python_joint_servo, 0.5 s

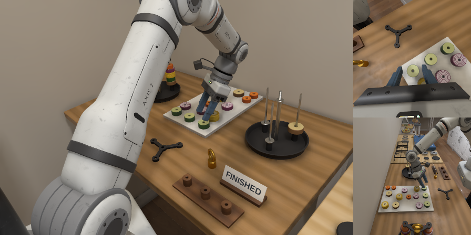R joints -28 45 84 21 74 35, 504 320 929, -47 14 -87, 29 96 -1, 52. Torso joints 500. Base. Camera 72 -319 1393, 39 76 -52, 85 -52 -11
arm.servo_j([-0.483, 0.785, 1.465, 0.366, 1.298, 0.610])
arm.gripper.move(0.052)
torso.move(0.500)
base.move(0.000, 0.000, 0.000)

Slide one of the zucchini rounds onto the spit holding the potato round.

arm.servo_j([-0.480, 0.790, 1.467, 0.374, 1.291, 0.600])
